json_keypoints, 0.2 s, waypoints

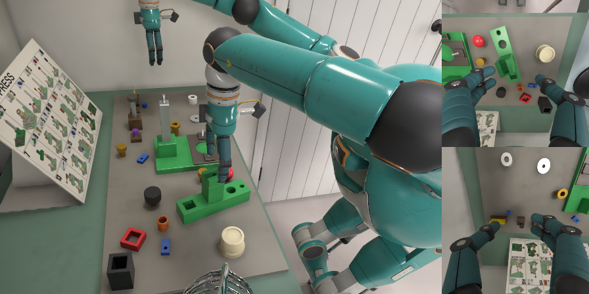R 615 -439 207, 0 1 -100, -15 99 1, 51, tips 0 -35 146, 12 34 147, -12 34 147. L 493 58 177, 0 -1 -100, 2 100 -1, 67, tips 0 43 145, 12 -41 147, -12 -41 147. Base. Camera 603 552 599, -17 -78 -61, -98 18 5
{"right": {"points": [614.9, -439.5, 327.0, 619.9, -474.1, 206.8, 609.2, -403.5, 207.3], "thumb": [0.0, -34.8, 145.7], "index": [11.5, 33.8, 146.6], "middle": [-11.5, 33.8, 146.6]}, "left": {"points": [493.6, 58.5, 296.8, 494.1, 101.0, 176.5, 492.8, 14.4, 177.1], "thumb": [0.0, 42.7, 145.5], "index": [11.5, -41.1, 146.6], "middle": [-11.5, -41.1, 146.6]}, "base": [0.0, 0.0, 0.000]}

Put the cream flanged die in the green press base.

{"right": {"points": [614.9, -439.1, 327.2, 619.9, -473.9, 207.0, 609.2, -403.0, 207.4], "thumb": [0.0, -35.1, 145.7], "index": [11.5, 34.0, 146.7], "middle": [-11.5, 34.0, 146.7]}, "left": {"points": [485.6, 100.6, 269.8, 493.2, 144.5, 149.5, 477.6, 55.3, 150.1], "thumb": [0.0, 44.8, 145.4], "index": [11.5, -43.1, 146.5], "middle": [-11.5, -43.1, 146.5]}, "base": [0.0, 0.1, 0.000]}
